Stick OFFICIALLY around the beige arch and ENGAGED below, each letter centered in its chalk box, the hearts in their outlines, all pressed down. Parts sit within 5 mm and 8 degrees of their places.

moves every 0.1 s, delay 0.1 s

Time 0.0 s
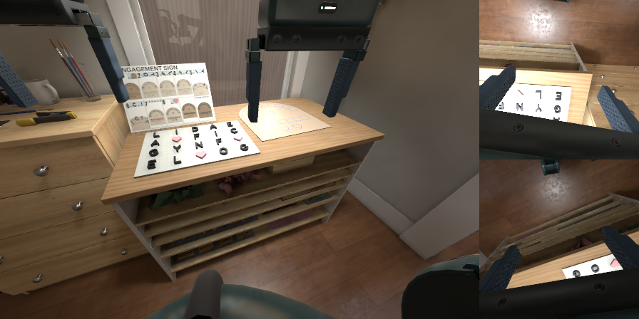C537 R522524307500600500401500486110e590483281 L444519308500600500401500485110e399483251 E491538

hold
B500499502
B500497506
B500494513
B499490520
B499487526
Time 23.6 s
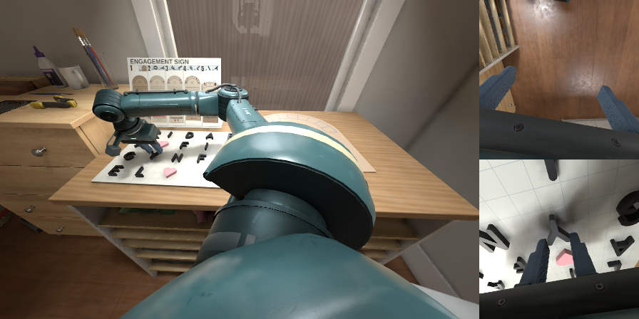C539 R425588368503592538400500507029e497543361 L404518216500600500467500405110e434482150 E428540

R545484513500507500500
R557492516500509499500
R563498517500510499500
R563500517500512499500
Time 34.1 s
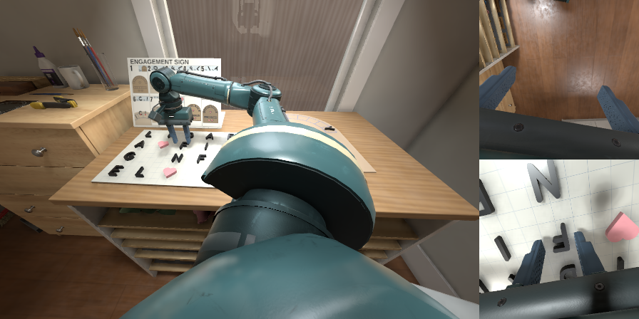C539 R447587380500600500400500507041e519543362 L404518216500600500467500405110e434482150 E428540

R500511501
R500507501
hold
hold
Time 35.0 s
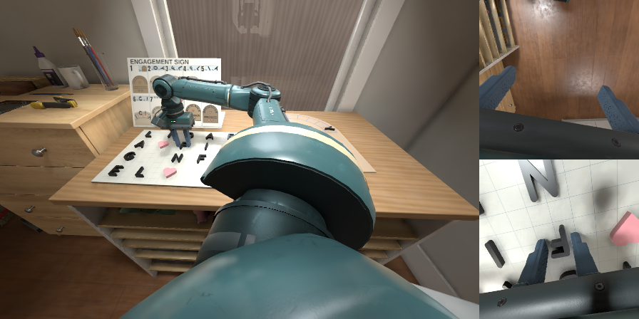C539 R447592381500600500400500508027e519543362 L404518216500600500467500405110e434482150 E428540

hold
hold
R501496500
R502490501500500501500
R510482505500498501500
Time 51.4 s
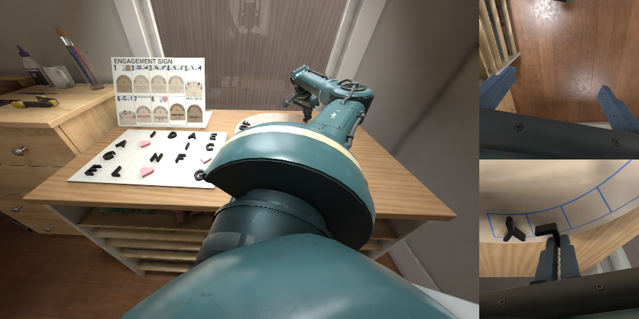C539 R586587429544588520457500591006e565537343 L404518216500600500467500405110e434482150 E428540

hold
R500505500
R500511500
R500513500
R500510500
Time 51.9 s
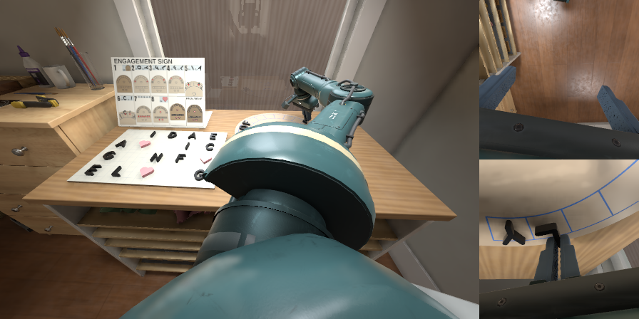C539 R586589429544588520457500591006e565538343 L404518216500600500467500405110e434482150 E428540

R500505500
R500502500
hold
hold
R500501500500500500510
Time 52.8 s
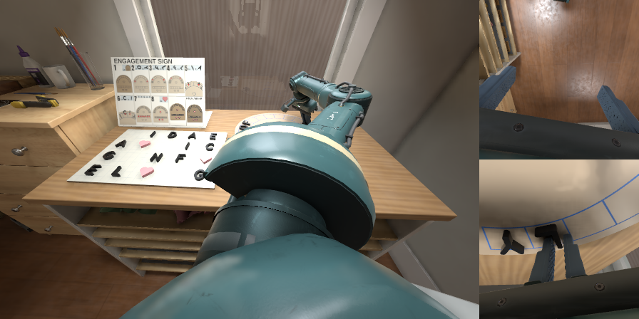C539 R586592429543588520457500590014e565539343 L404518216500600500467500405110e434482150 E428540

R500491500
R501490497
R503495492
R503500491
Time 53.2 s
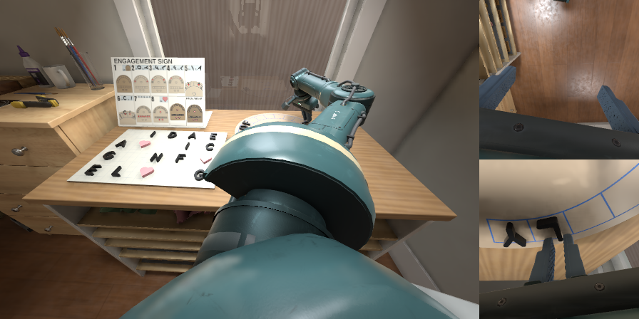C539 R586589428544588521457500590014e566538342 L404518216500600500467500405110e434482150 E428540

R502502495
R500504499
R500507500
R500507500
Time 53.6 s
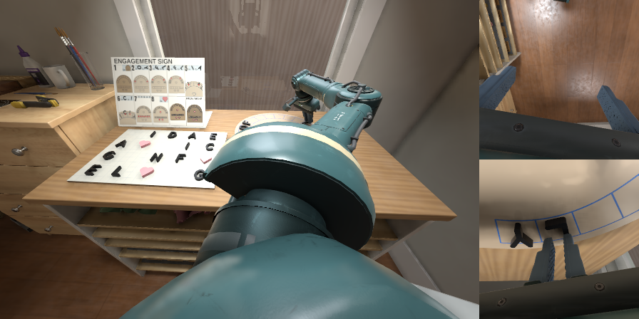C539 R587590426544588521457500590014e568538340 L404518216500600500467500405110e434482150 E428540

hold
R500499500
R500488500
R500483500
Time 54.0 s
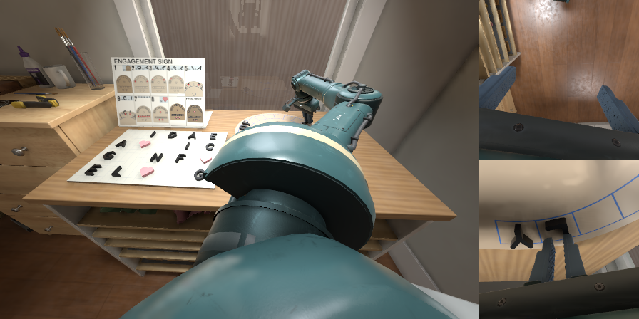C539 R587589426543588521457500590014e568538340 L404518216500600500467500405110e434482149 E428540

R500489499
hold
hold
hold
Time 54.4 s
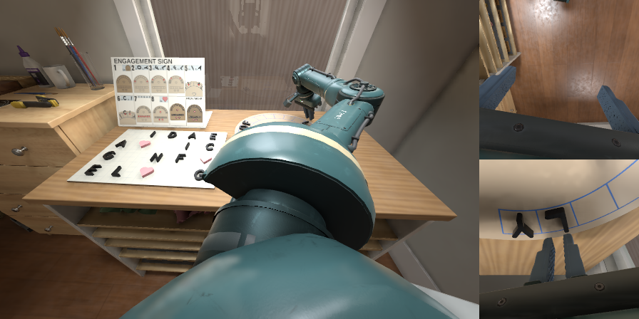C539 R587585426543588520457500590014e568537340 L404518216500600500467500405110e434482150 E428540

R492494496500499500526
R481490491500497501500
R468488484499495501500
R457489479499494502500
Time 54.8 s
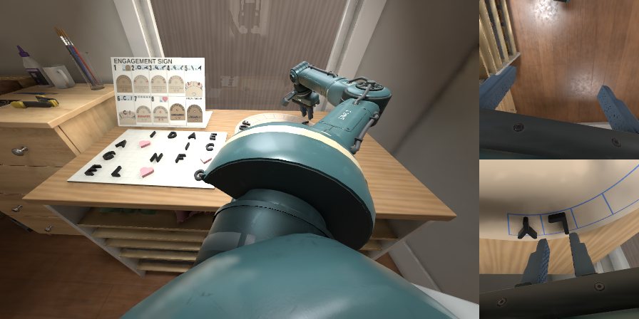C539 R581582423542588522455500589033e570536338 L404518216500600500467500405110e434482150 E428540

R447494475499491502500
R442498472498488503500
R439500470497487503500
R438501470497486503500
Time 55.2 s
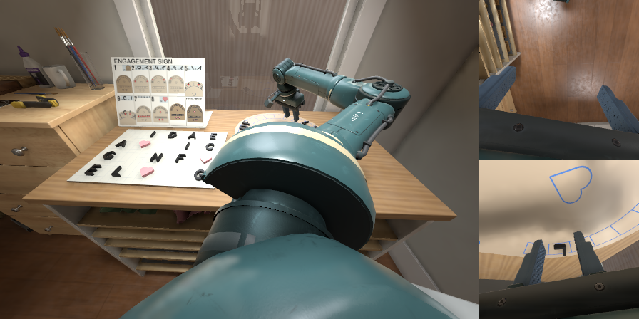C539 R558580412536590526442500581040e574534333 L404518216500600500467500405110e434482150 E428540

R438502471496485504500e497504504
R438502471496484504500e494506508
R438501470496483504500e490506512
R437501470496483503500e486505516
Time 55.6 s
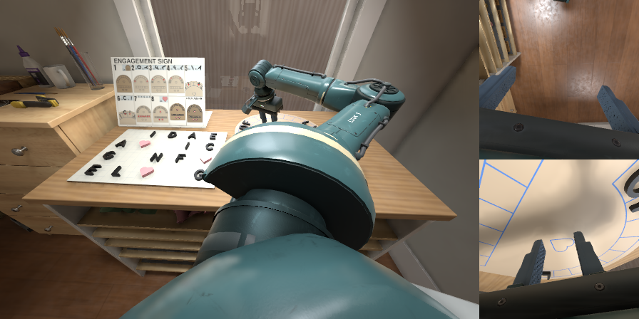C539 R530580400525592529425500566040e573535334 L404518216500600500467500405110e434482150 E428540

R437501470495483503500
R437501470495483503500
R438501469495483503500
R438501469495484502500
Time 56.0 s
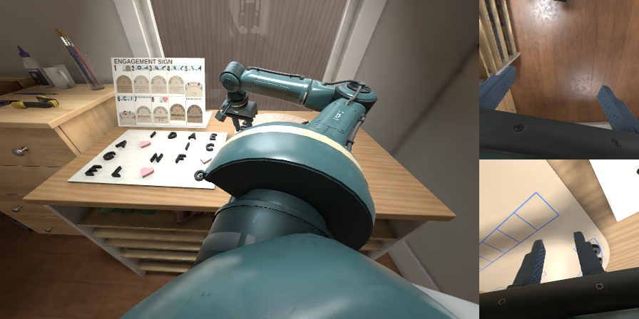C539 R506581389515595528412500547040e566537342 L404518216500600500467500405110e434482150 E428540

R439501470495485502500
R439501470496485502500
R439502470496486501500
R440503470496488501500
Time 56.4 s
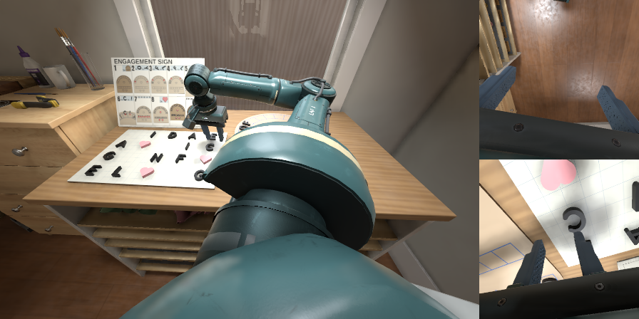C539 R476581374506597524403500523040e549538354 L404518216500600500467500405110e434482150 E428540

R447507473497490501500
R454510476498492501500
R466509483499495501500
R477507489499497501500
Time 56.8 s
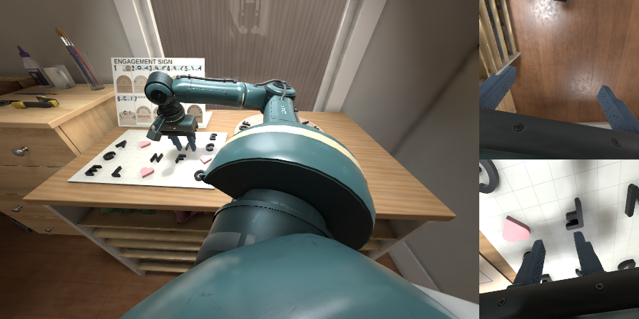C539 R454584363502598521400500509040e528541361 L404518216500600500467500405110e434482150 E428540

R489504494
hold
R500500500
hold
R500501500
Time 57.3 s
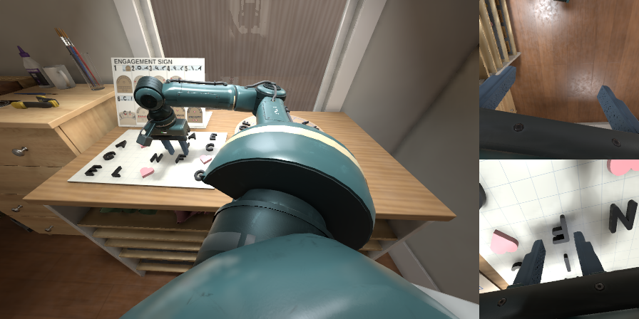C539 R449586361501598520400500507040e522542362 L404518216500600500467500405110e434482150 E428540

R499505500
R498509500500500499500
R498512500
R499513500
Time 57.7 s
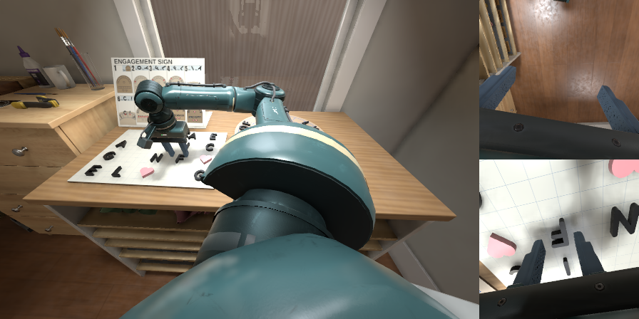C539 R449588361502598520400500507040e521543362 L404518216500600500467500405110e434482150 E428540

R501509500
hold
hold
hold
R500500500500500500460
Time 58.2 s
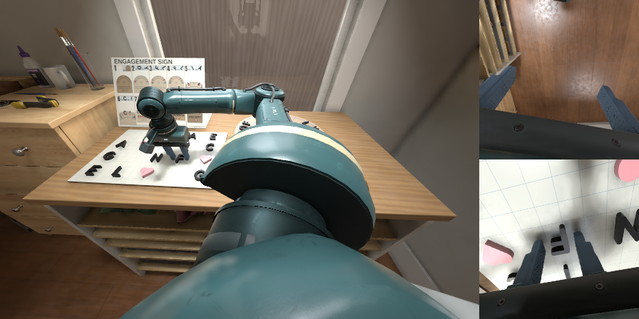C539 R449591361502598520400500507040e521543362 L404518216500600500467500405110e434482150 E428540

hold
hold
hold
hold
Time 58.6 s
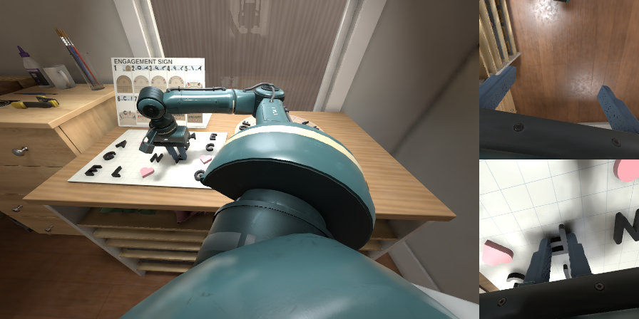C539 R449591361502598520400500508022e521543362 L404518216500600500467500405110e434482150 E428540

hold
R500496500
R501490502500500501500
R506483508500499501500
R515477516500497500500
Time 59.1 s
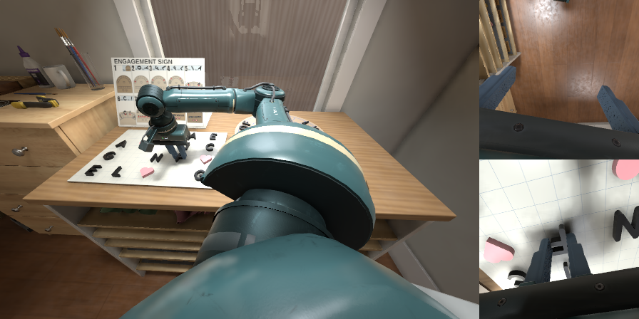C539 R449589361501598520400500507021e522543362 L404518216500600500467500405110e434482150 E428540

R525479527500494500500
R534487539499491500500
R540494545499488500500
R541499546500486499500e540496488
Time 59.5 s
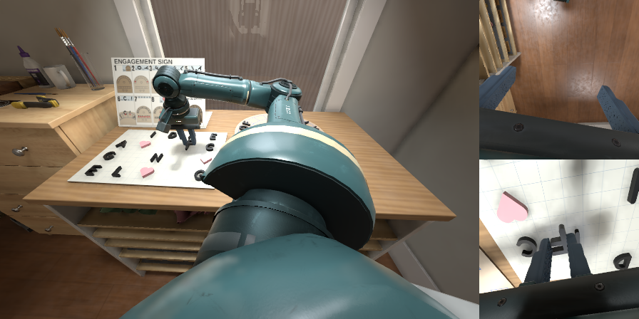C539 R459581373499598520400499499021e534540360 L404518216500600500467500405110e434482150 E428540

R541500546500484499500e533499488
R541500547500483500500e529499487
R542500547500482500500e523499489
R542501546500482500500
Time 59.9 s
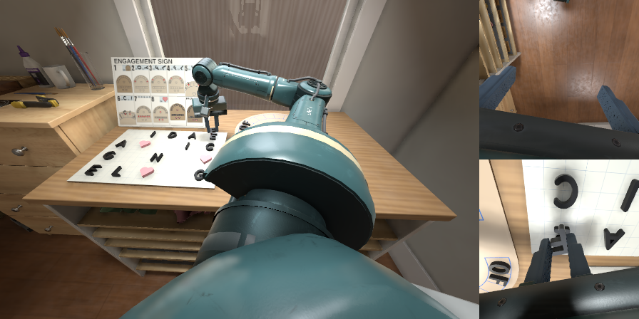C539 R478581393495598519403499476021e549539354 L404518216500600500467500405110e434482150 E428540

R541501546500482500500
R541500547500482500500
R541500547500483500500
R540502546501485500500
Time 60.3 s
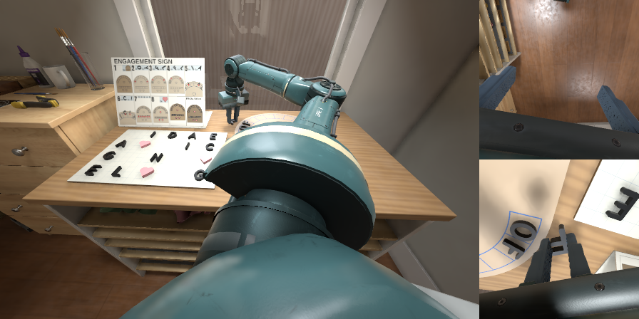C539 R494581410490598517411499454021e554538351 L404518216500600500467500405110e434482150 E428540

R537506544501487500500
R533511539500490499500
R526512531500492499500
R518510522501495500500
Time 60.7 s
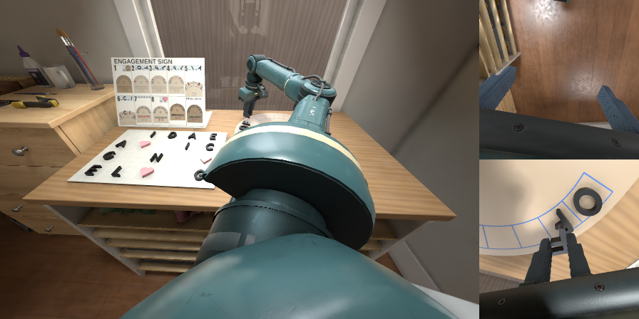C539 R514583432486598514424499435021e548539354 L404518216500600500467500405110e434482150 E428540

R510507512
R503503505500499499500
hold
R499500500
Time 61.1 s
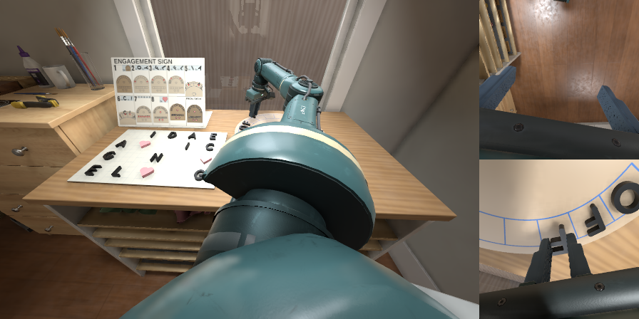C539 R520586438486598514427500432021e543539357 L404518216500600500467500405110e434482150 E428540

hold
R500504500
R499510501
R499514502500499500500
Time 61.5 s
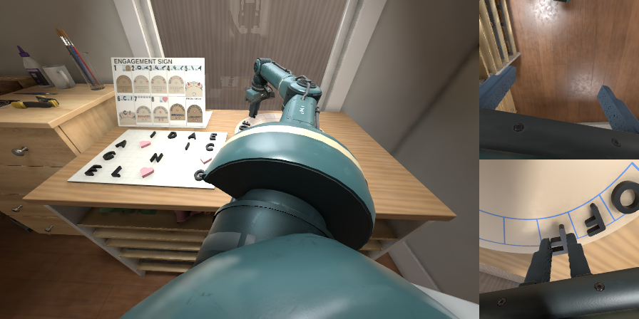C539 R520587438486598514427500432021e542539357 L404518216500600500467500405110e434482150 E428540

R499512501
R500508500
hold
R500502500
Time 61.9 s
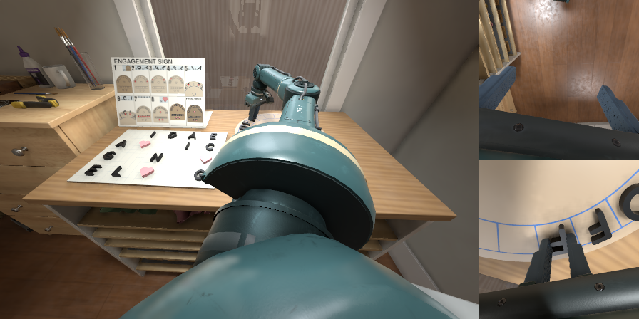C539 R519592438486598514428500431021e542540357 L404518216500600500467500405110e434482150 E428540

hold
hold
R500501500500500500500
hold
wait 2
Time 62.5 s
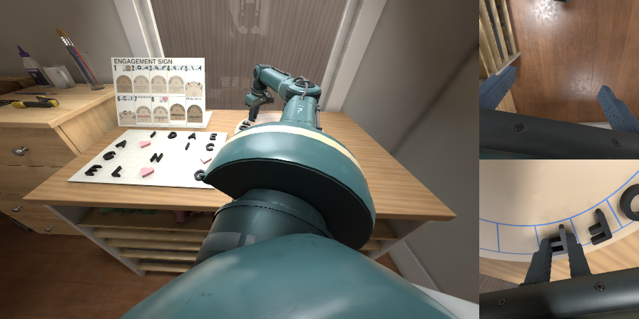C539 R520592438486598515427500431021e543540357 L404518216500600500467500405110e434482150 E428540

R500500500
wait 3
R500500500500500500510
R500500500500500500507
hold
hold
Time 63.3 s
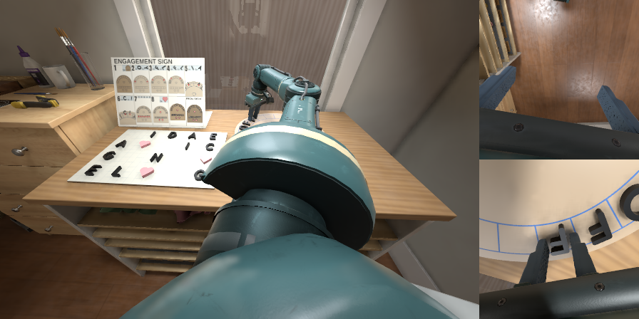C539 R520592438486598515427500431031e543540357 L404518216500600500467500405110e434482150 E428540

R500499500
R499495500
R500491502
R502493508
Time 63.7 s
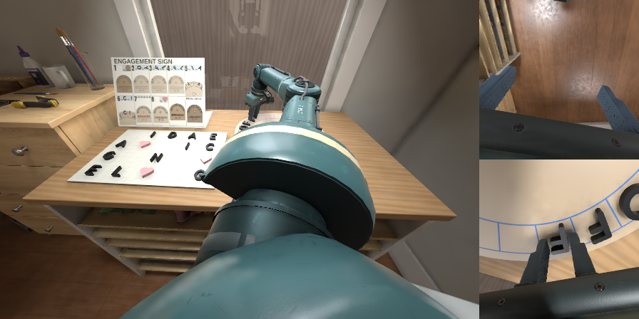C539 R519591438486598515427500431028e542539357 L404518216500600500467500405110e434482150 E428540

R503498512
R502503508
R501504503
R501506500
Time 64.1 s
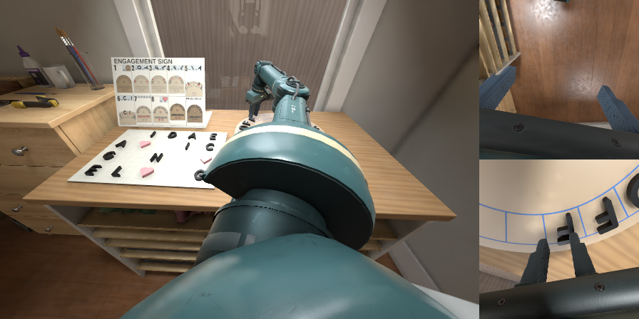C539 R521590442486598514427500431028e536540359 L404518216500600500467500405110e434482150 E428540

R500507500
hold
R500504500499500499500
R500493500
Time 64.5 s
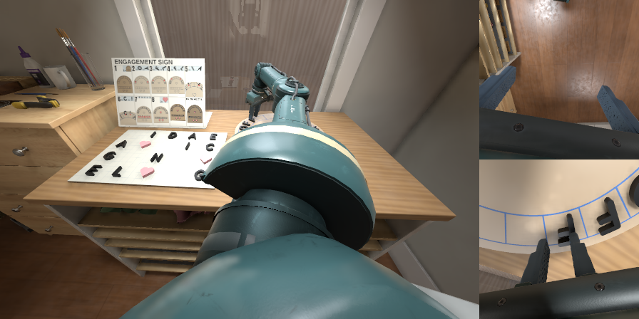C539 R521590442485598515427500431028e536540360 L404518216500600500467500405110e434482150 E428540

R500484500
R501486500
hold
R500500501
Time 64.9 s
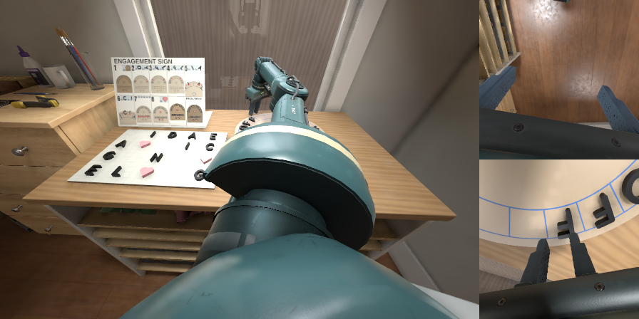C539 R521586442486598514427500431028e535540360 L404518216500600500467500405110e434482150 E428540

hold
hold
R493495494500501500493
R485490487501502500500
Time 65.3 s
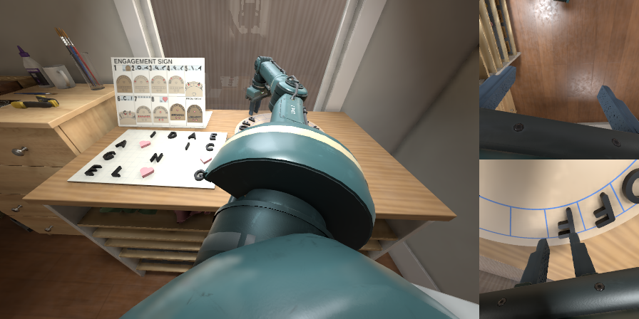C539 R521586442486598514427500431028e534540360 L404518216500600500467500405110e434482150 E428540

R475488479501503500500
R466489471501505501500
R458494465501507501500
R455498462501508501500
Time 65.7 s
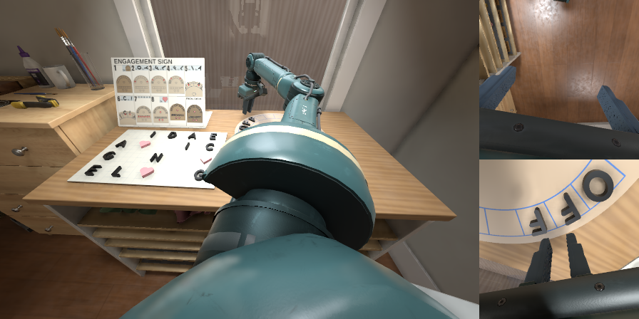C539 R510581433486598517424501435021e545539356 L404518216500600500467500405110e434482150 E428540

R452500461501509501500
R452500460502510502500
R452500460502511502500
R452500461502511502500
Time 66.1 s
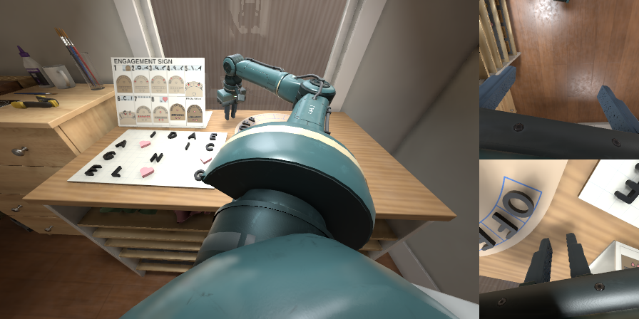C539 R489581417488597521416501446021e549538354 L404518216500600500467500405110e434482150 E428540

R451500461503512502500
R451500461503512502500
R452499461503512502500
R452500461502512501500
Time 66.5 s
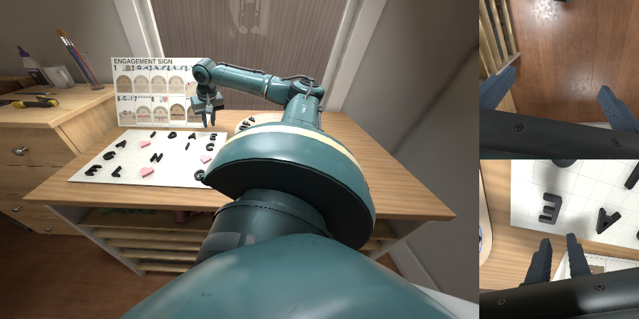C539 R468580400489596527408500461021e542539357 L404518216500600500467500405110e434482150 E428540

R452500461502512501500
R452500461503512501500e452505509 Le500500500
R453500462503512501500
R452499462503512501500
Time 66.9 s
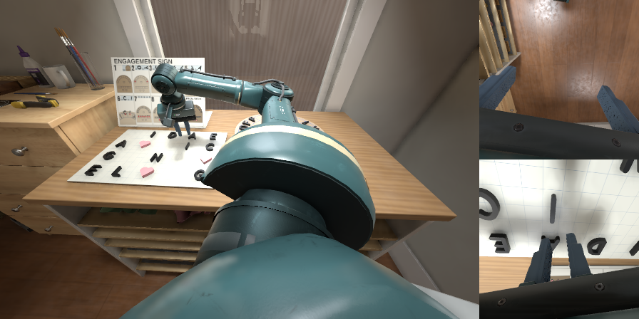C539 R446581383493595531402501478021e524542362 L404518216500600500467500405110e434482150 E428540

R453500461503511501500
R452500460503510501500
R452501460502509501500
R453503461502509500500e441499481
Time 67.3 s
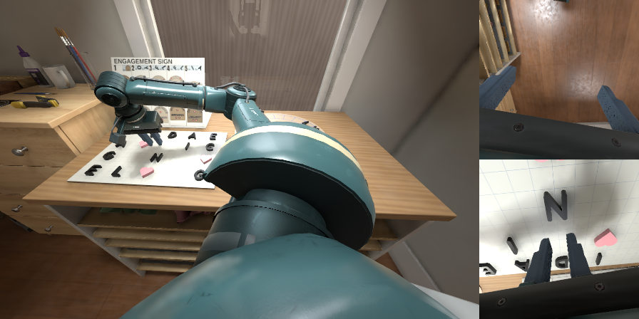C539 R428580368498593536400500493021e498544361 L404518216500600500467500405110e434482150 E428540

R458506464502507500500e450492480
R464507469501505501500e459492480
R473507477501503501500
R482506485501502500500
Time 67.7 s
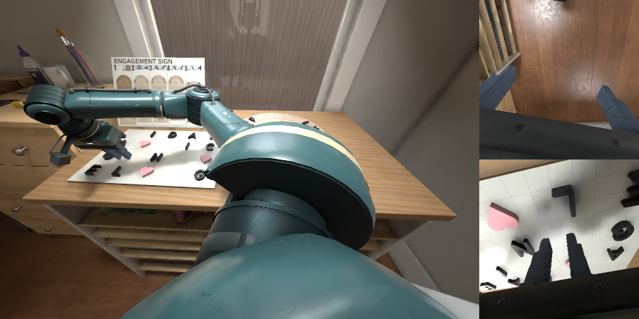C539 R407582351503592538400500506021e476542353 L404518216500600500467500405110e434482150 E428540

R491504493
hold
hold
hold
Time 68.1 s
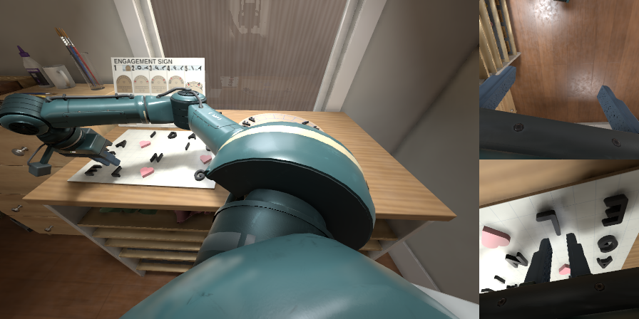C539 R401584347504592539400500508021e470542349 L404518216500600500467500405110e434482150 E428540

hold
hold
hold
R501500500
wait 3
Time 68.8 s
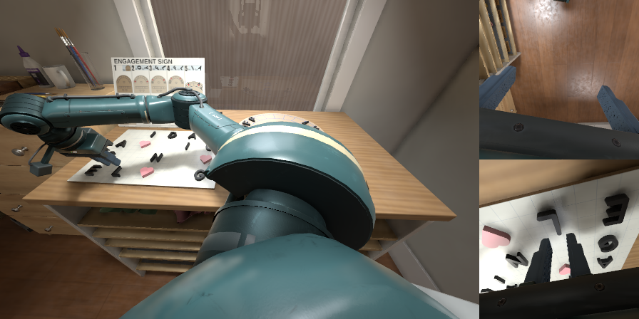C539 R402584347503592539400500508021e470542349 L404518216500600500467500405110e434482150 E428540

R500505500
R499511500499500501500
R499515500
R500515500
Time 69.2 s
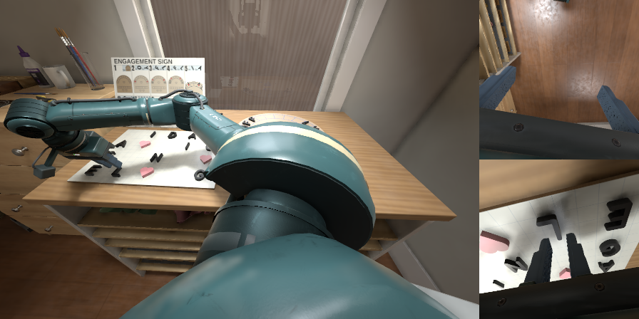C539 R402587347503592538400500508021e471543349 L404518216500600500467500405110e434482150 E428540

R500510500
hold
hold
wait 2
R500500500500499500479
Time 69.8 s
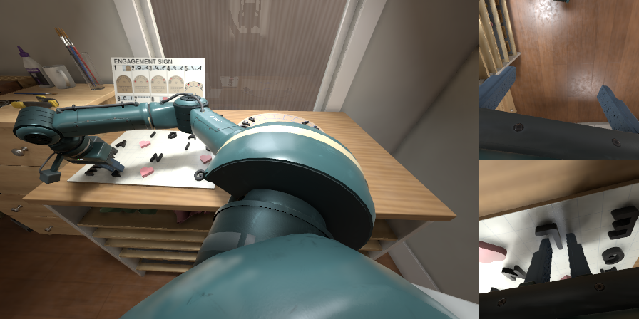C539 R401591347503592538400499508021e471545349 L404518216500600500467500405110e434482150 E428540

hold
hold
hold
hold
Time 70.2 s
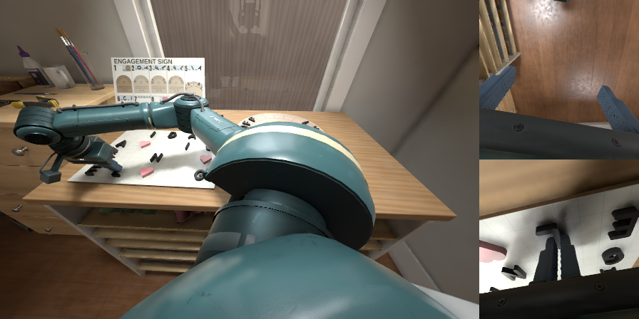C539 R402590347502592539400500507007e471545350 L404518216500600500467500405110e434482150 E428540

hold
R500499500
R502493501500501499500
R506486503
R516480509
R528478516500502500500e526483516 Le500500500
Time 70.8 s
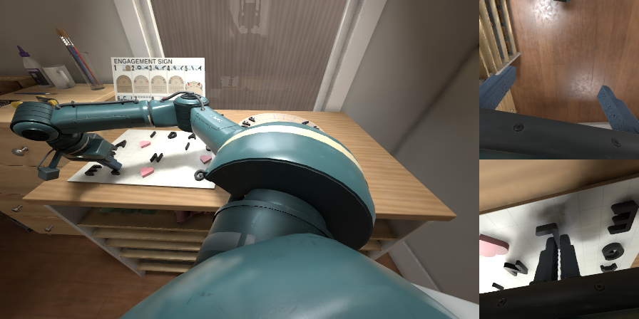C539 R403588347503592538400500508006e472544350 L404518216500600500467500405110e434482150 E428540

R543484524500504500500e540484521
R553492530500505500500e550492522
R558498533500506499500
R559499533500507499500
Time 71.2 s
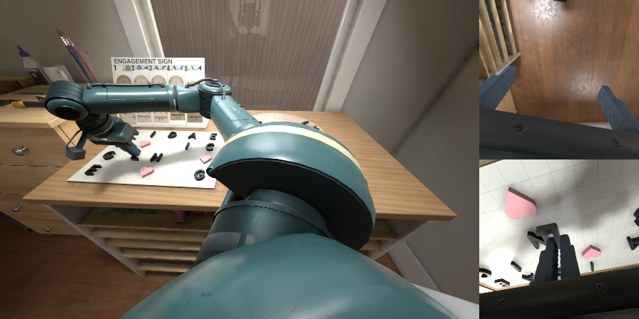C539 R420581357504592538401499512006e488539358 L404518216500600500467500405110e434482150 E428540

R559500532500507499500
R558500532500507499500
R558500532500508499500
R558500532500508500500
